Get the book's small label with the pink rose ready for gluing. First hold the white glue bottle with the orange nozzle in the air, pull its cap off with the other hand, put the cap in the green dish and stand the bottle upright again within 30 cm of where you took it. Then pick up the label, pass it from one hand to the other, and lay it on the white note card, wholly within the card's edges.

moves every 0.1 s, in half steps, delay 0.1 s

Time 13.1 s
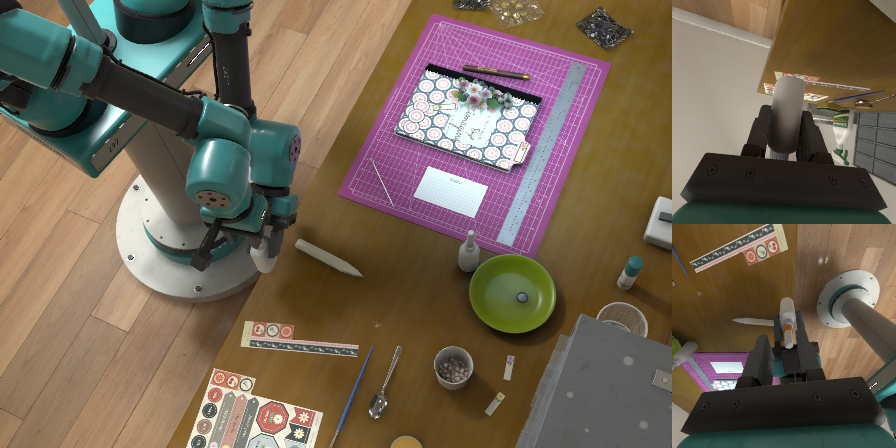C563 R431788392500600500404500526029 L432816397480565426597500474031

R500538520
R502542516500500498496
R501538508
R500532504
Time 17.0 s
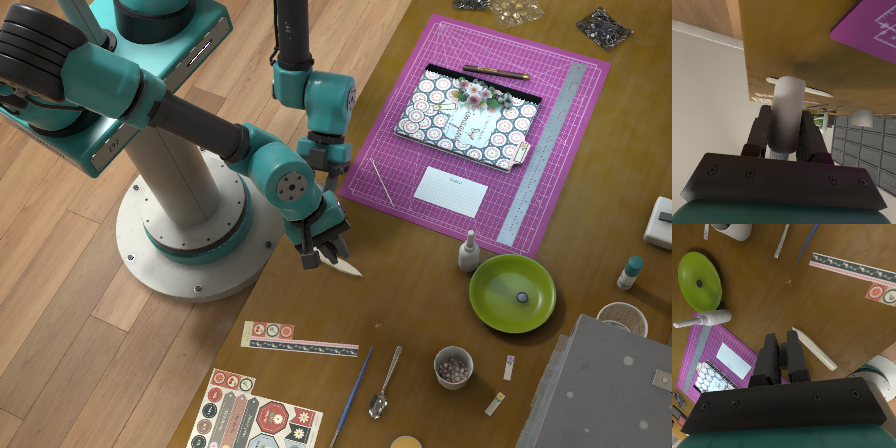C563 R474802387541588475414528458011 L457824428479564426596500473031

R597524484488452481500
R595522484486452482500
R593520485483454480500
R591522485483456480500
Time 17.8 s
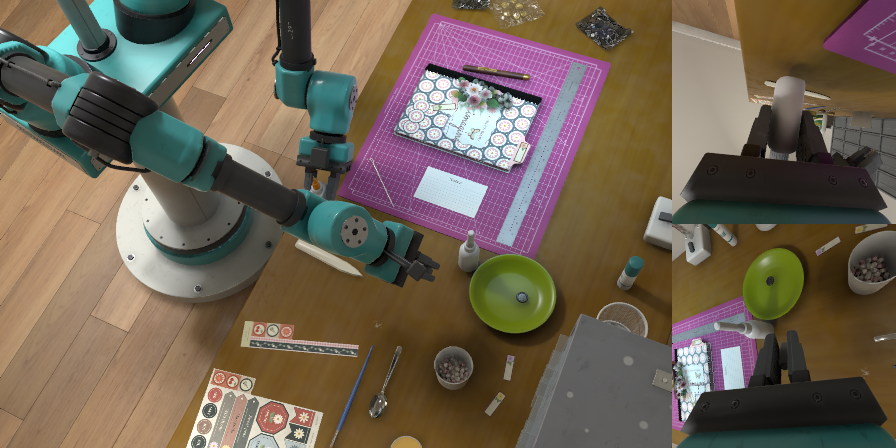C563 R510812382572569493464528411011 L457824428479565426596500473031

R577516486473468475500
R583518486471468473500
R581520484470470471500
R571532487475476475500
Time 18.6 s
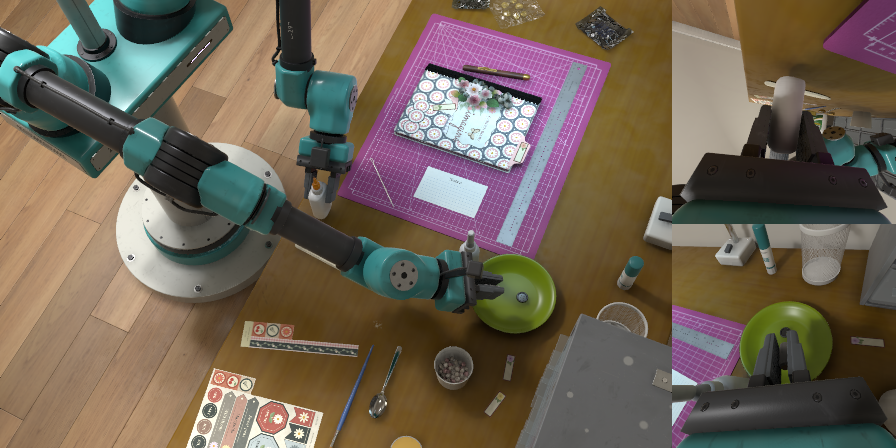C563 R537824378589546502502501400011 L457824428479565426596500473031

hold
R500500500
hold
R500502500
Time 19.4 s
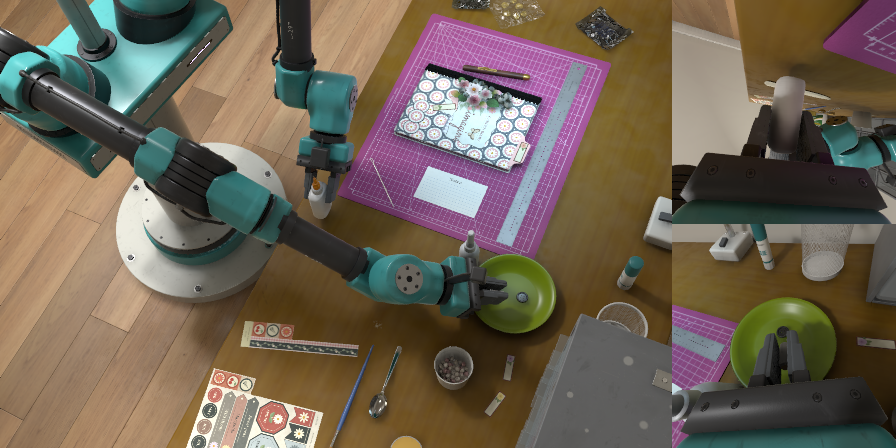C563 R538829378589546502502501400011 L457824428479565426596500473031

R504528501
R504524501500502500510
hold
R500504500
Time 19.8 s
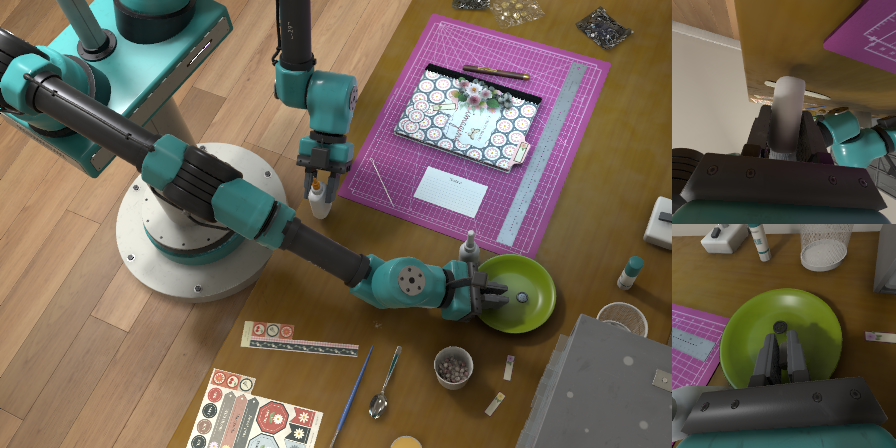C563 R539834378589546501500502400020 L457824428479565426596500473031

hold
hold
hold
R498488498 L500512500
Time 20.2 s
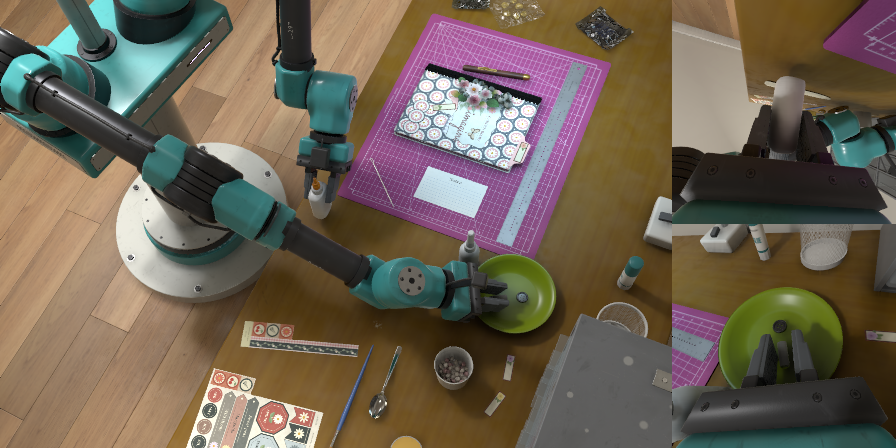C563 R539834378589546501500502400021 L457824428479565426596500473031

R496474499502500500500 L500522500
R490454499502498502500 L500524500
R486442502 L500518500500498500500
R484432502500500500500 L500510500
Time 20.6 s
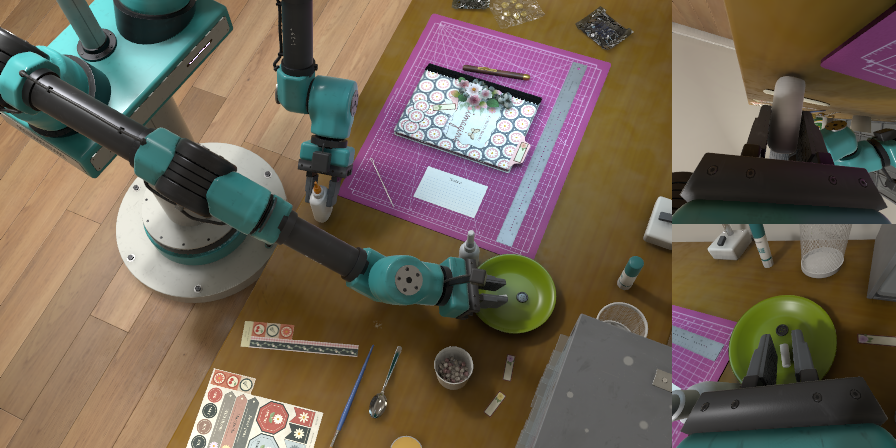C563 R537825378589546502501503400021 L457828428480564426596500474031

R486438502
R490454499498502500500
R492470499 L500502500500500500524
R496484502
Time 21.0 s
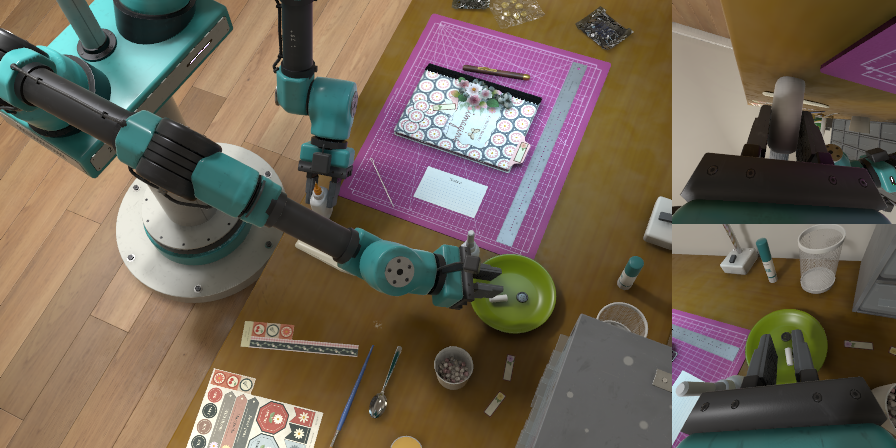C563 R535815378589546501500502400021 L457829428480564426597500474035

hold
hold
hold
hold
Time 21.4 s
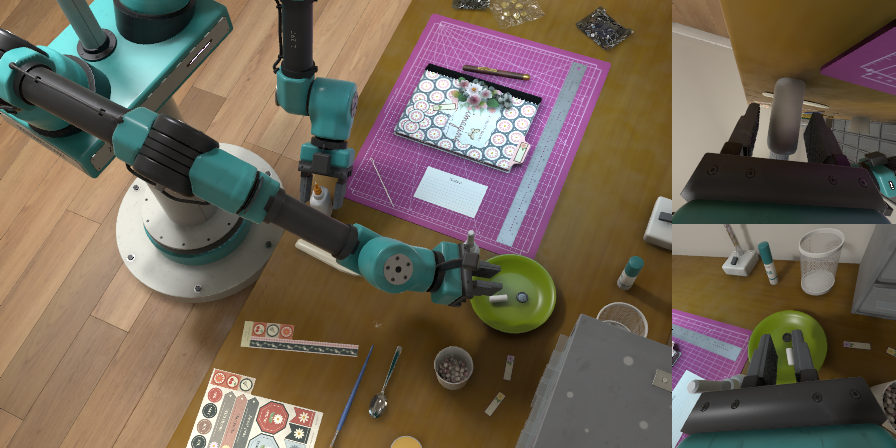C563 R534814378589546501500502400021 L457829428480564426597500474055

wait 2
R490486497 L504490514
R477470495504502500503 L510480531
R464452504518504502500 L522466552502498500500
R456444516535508504500 L538460564504494500500
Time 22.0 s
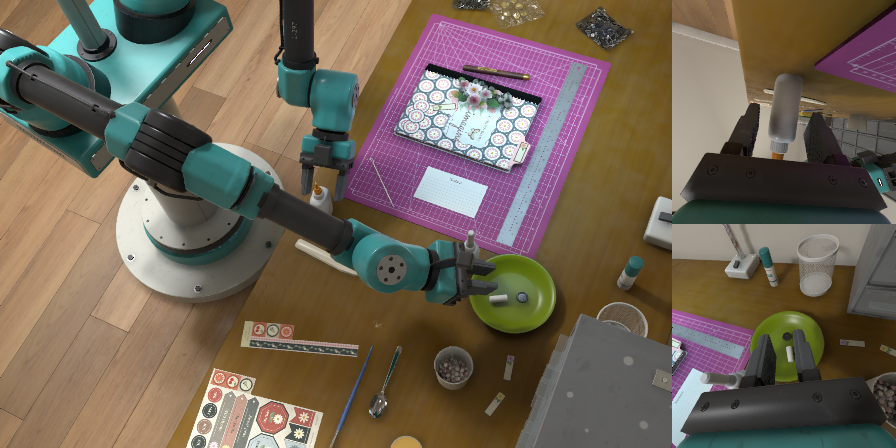C563 R530808378589546503499508400024 L459825435480565426597500475055

R459446525547512508500 L567468554510482499500
R466458534554514511506 L595482539518468500500
R468468538556516513500 L610494523522462501500
R469468542558516513503 L617496518523458503500
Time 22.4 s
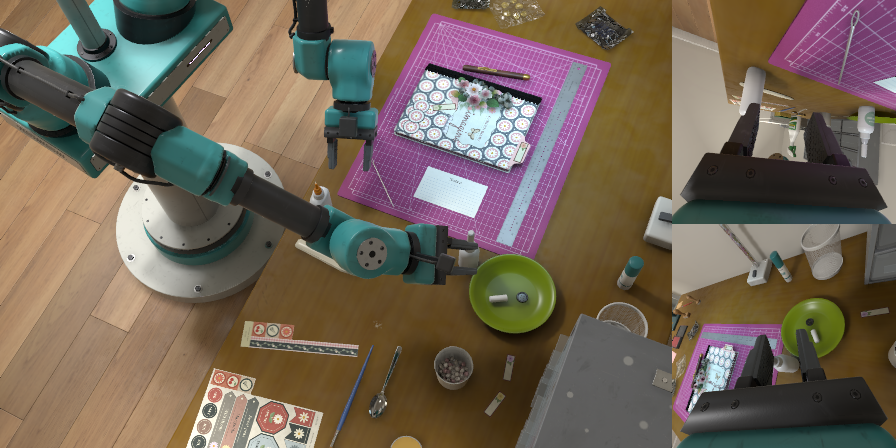C563 R521797386586550512485548414033 L481820444497574433600502498055

R469472540559516517500 L621498515523456505500
R469474540557518519503 L619498516521454505500
R470478538557520519500 L617498516519452504500
R471480540555520521503 L619496516517452504500
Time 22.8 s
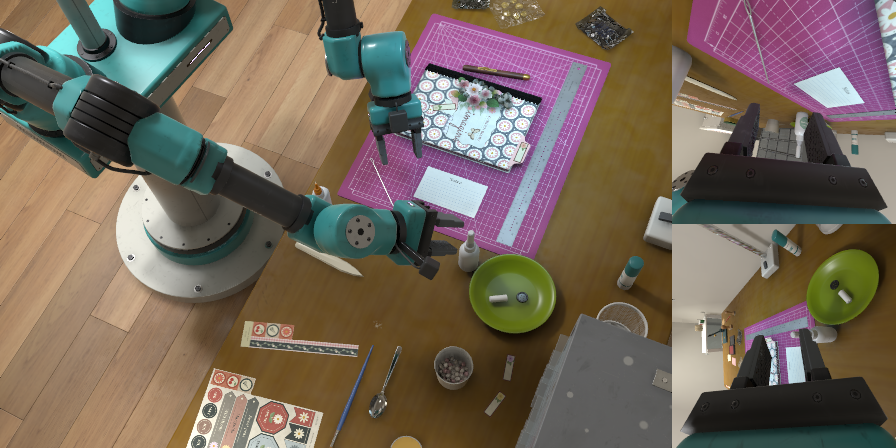C563 R516792394582553521468574440036 L503820448513582445596504528055

R468484538553518524500 L619498514517450504500
R468484538554520526504 L621496515514448502500
R468488538552522528500 L623494515512448501500
R469490540550522528503 L621494515510446501500
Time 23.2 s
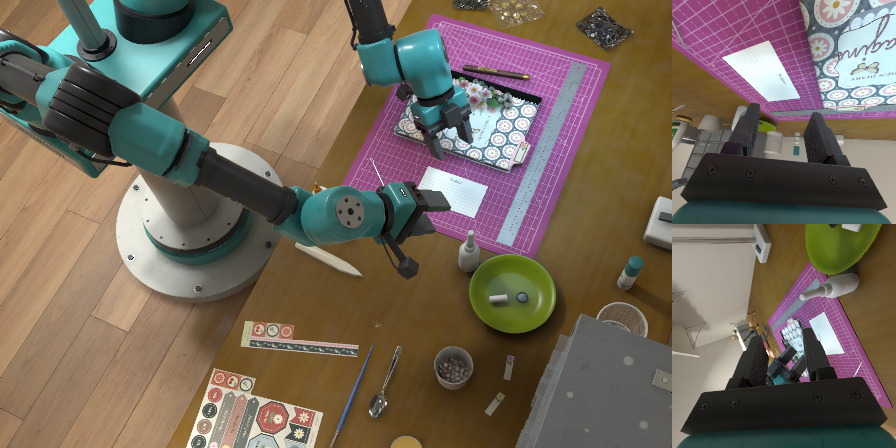C563 R509789402576558530447582479043 L528819452528588462579502561055

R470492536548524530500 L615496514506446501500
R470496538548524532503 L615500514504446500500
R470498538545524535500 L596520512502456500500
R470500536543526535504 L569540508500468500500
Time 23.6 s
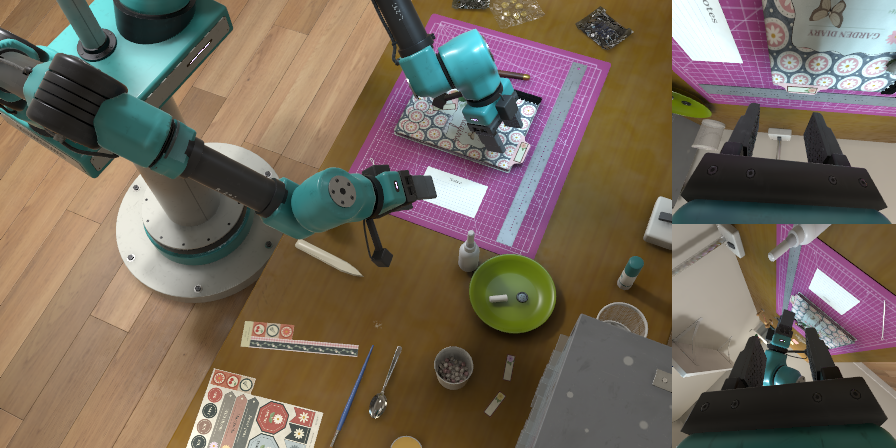C563 R502788410568563538429568517049 L551820455539589477552500586055

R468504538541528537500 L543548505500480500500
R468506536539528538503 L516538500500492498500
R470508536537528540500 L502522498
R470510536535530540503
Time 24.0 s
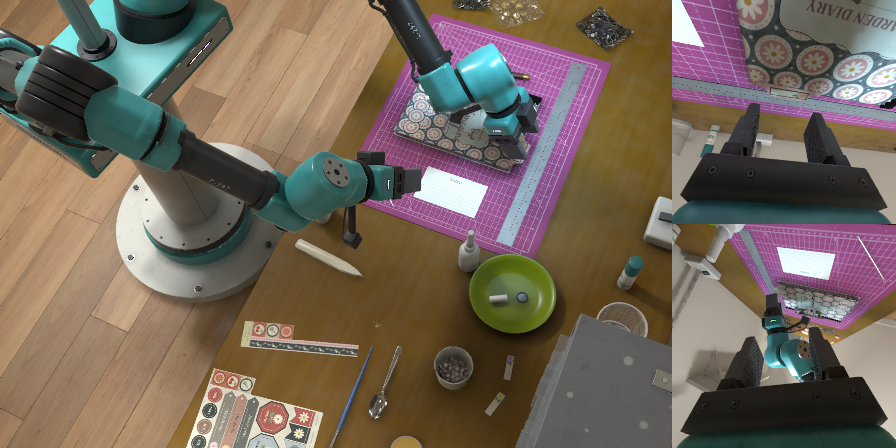C563 R495789419557569544421532553059 L556828455541589481544500590055

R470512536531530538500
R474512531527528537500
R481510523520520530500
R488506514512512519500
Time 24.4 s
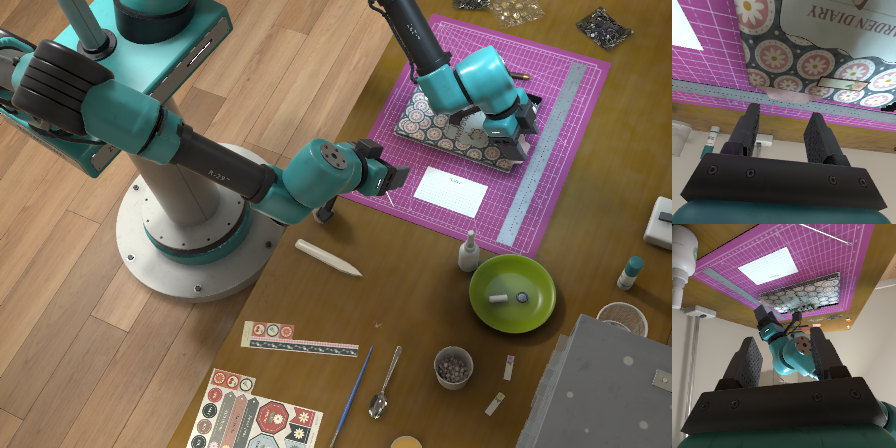C563 R490791425548574546428503570059 L556828455541589480544500590055

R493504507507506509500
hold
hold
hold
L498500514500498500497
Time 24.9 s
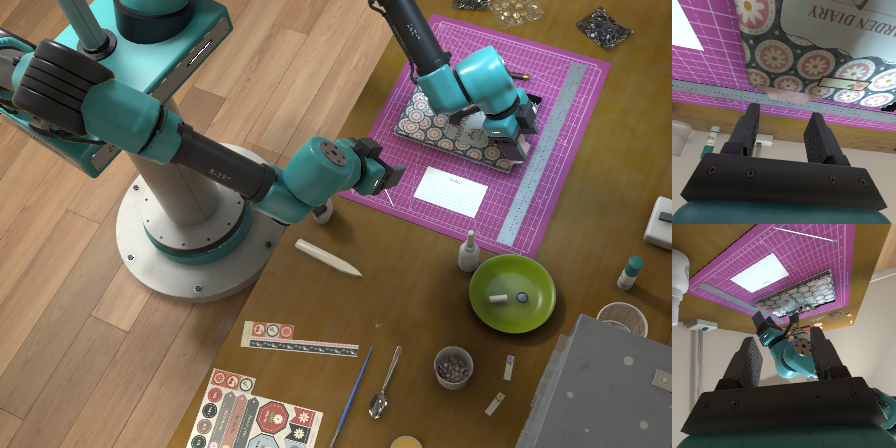C563 R489792426547574547430500571059 L556828455541589480544500590055

L496502531500494500496
L492502547500492500496
L487504554500492500500
L490500548500492500496
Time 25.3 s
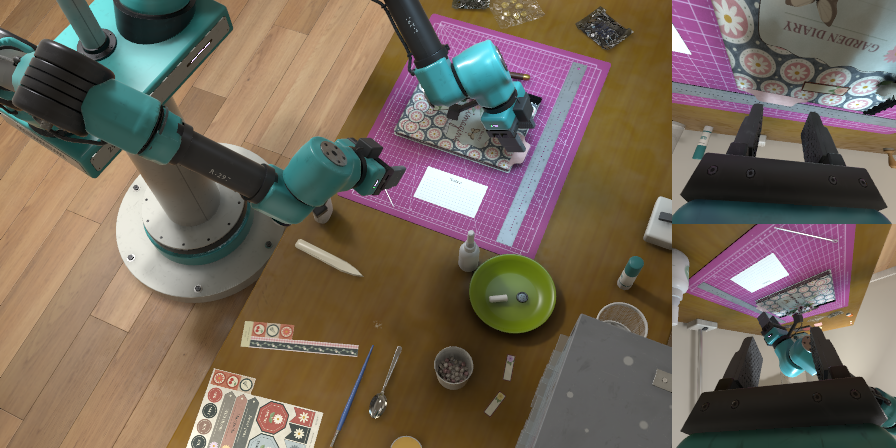C563 R489792426547574547429500571059 L555828463542589482539500592048

L492502535500494500500
L496502517500498500496
hold
hold
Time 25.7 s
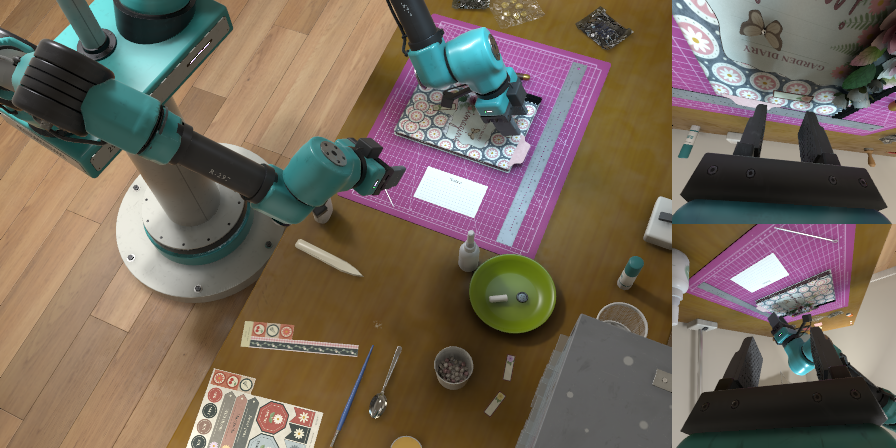C563 R489792426547574547430500571059 L553828469543589484537500593040

hold
L500502500500500500497
L500506500
L500510500500500502497
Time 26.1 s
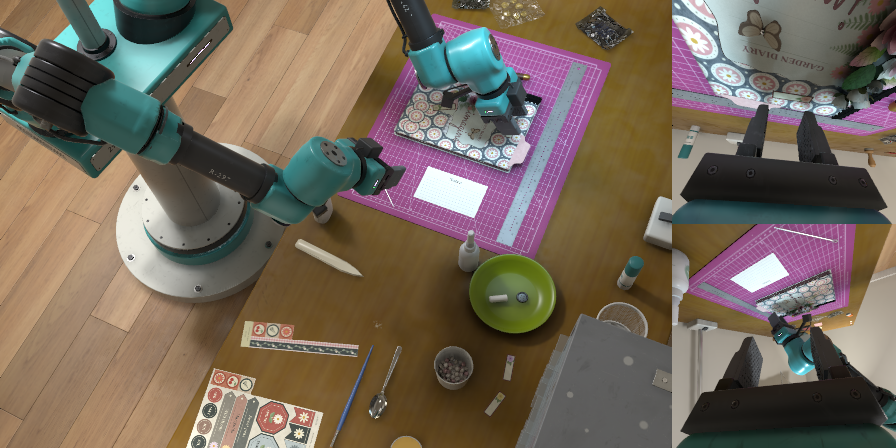C563 R489792426547574547429500571059 L553829469542589484537500593034

L498510498
L498510498500500500497
L500512498
L500512500500500500497
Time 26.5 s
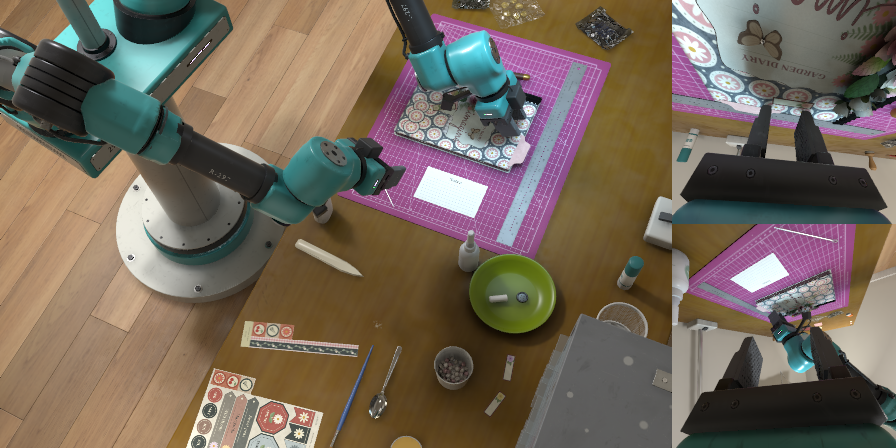C563 R489792426547574547430500571059 L553832469542589484536500593028

L500510500
L500508500500500500497
L500508498
L500506500500500500497
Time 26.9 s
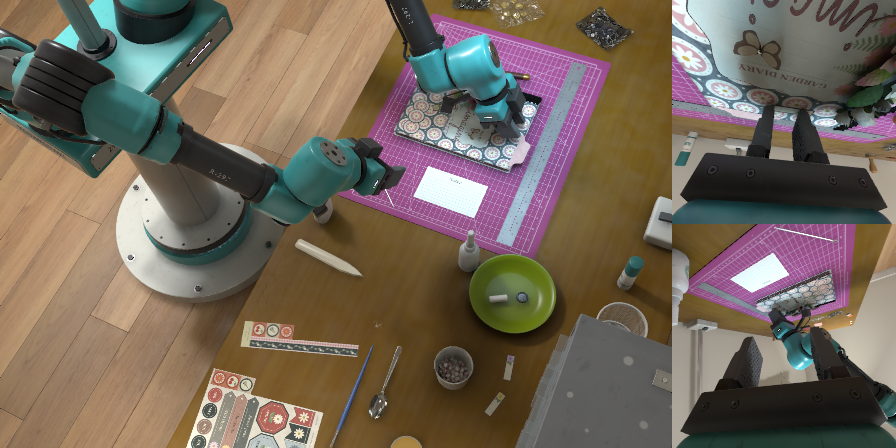C563 R489792426547574547430500571059 L553833469542589484536500593025

L500504500
L500500500500500500497
hold
L500500500500500500497
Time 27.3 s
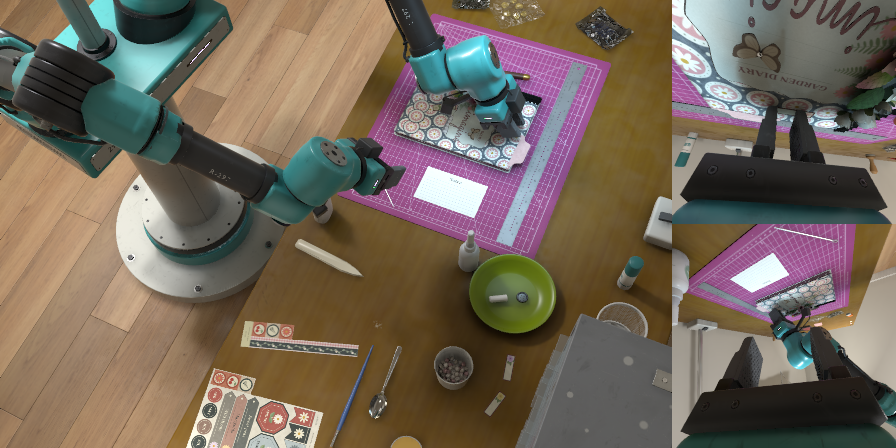C563 R489792426547574547429500571059 L553834469542589484537500593019

hold
L500500500500500500497
hold
L500500500500500500497
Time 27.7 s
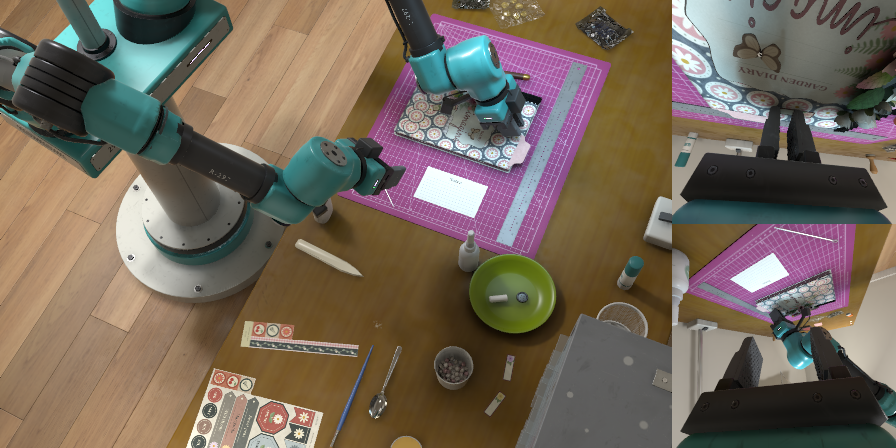C563 R489792426547574547430500571059 L553834469542589484537500593013

hold
L500500500500500500497
L504500501
L511500505498498498497
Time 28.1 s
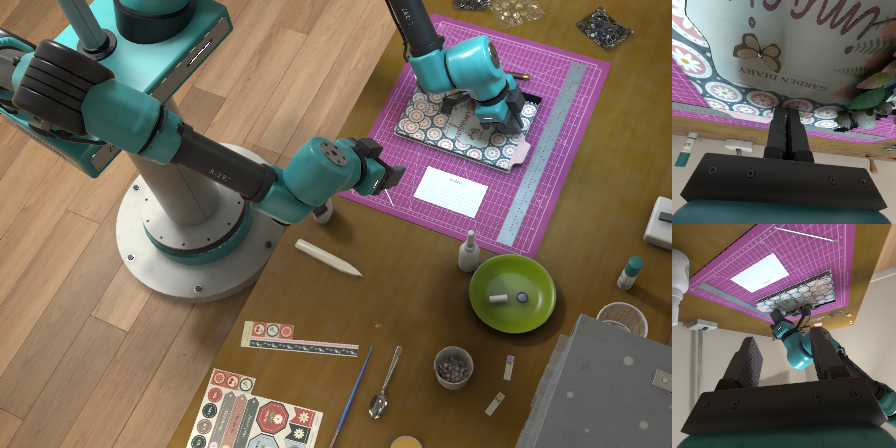C563 R489792426547574547430500571059 L553834469542589484537500593003

L513502508
L513502508
L513502506
L515502508
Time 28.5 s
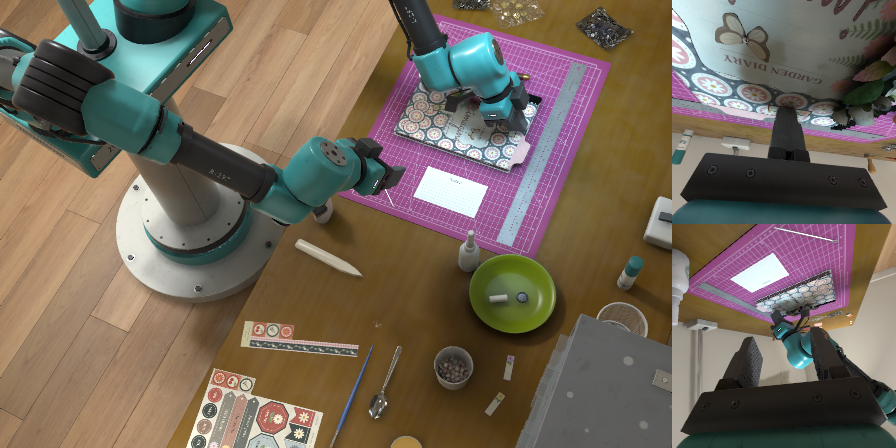C563 R489792426547574547430500571059 L556833470543589483536501593000

L515502508
L513502508
L511502505
hold
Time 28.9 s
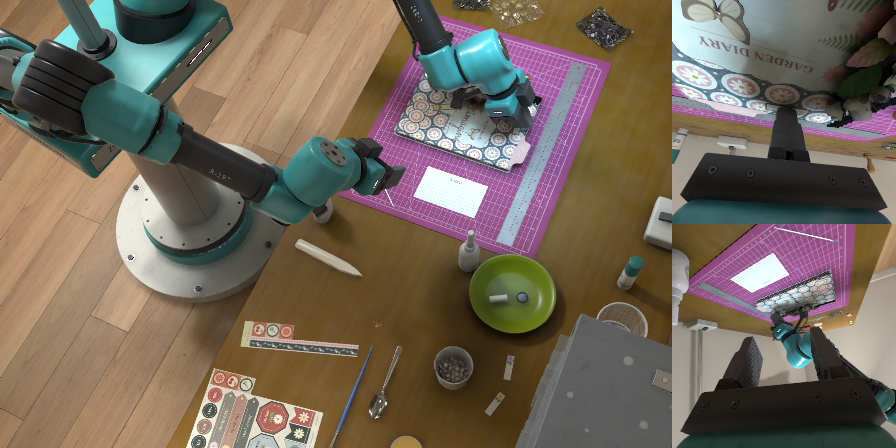C563 R489792426547574547429500571059 L559833472543589483536500593000

hold
L506502503
L511502505
L515502506500502500500
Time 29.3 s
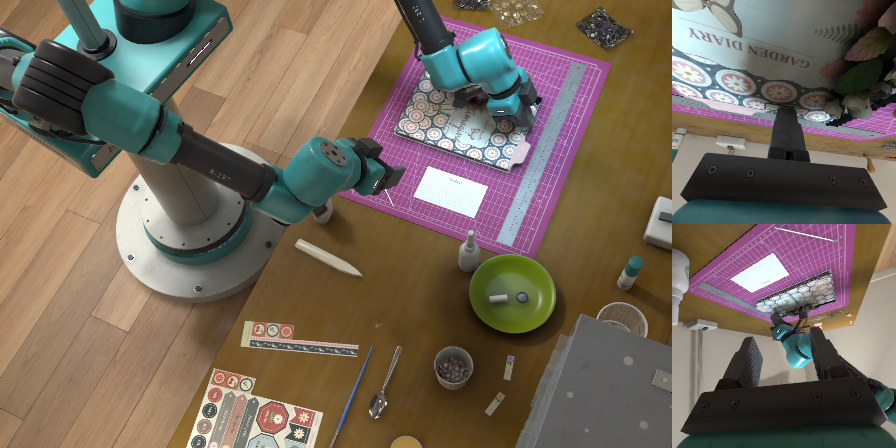C563 R489792426547574547430500571059 L560833472543589483536500593000

L515502506
L515502506500504500500
L515502504500508500500
L515502504500510500500
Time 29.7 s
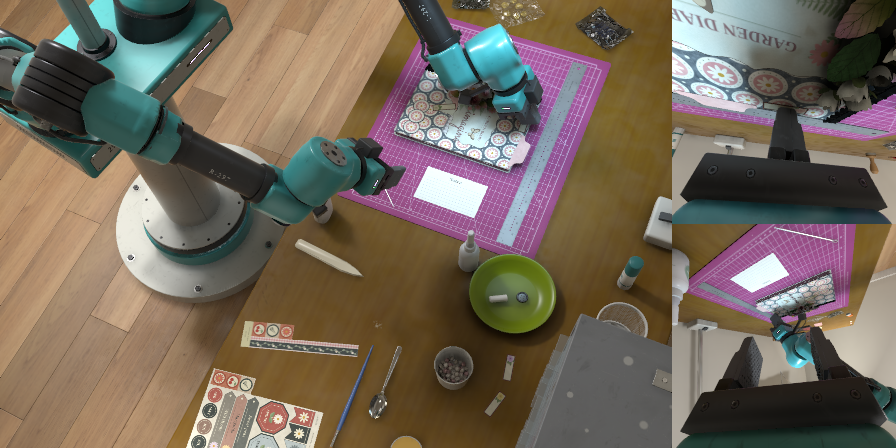C563 R489792426547574547430500571059 L563833473542589481540501592000

L512502502500510500500
L508502501
L504500500500502500510
L504490500502500502509
